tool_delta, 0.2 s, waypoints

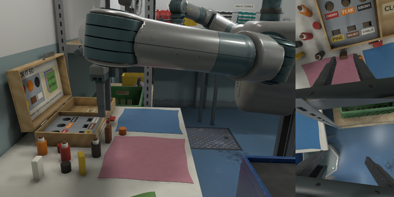R 146 208 1283, 0 100 0, 28 0 96, 128. L -145 308 814, -1 100 0, 13 0 99, 53. Base. Camera 426, 0 31 95, 100 -1 0

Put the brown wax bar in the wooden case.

R500500500500500500500 L489491534500499499500 B500500500
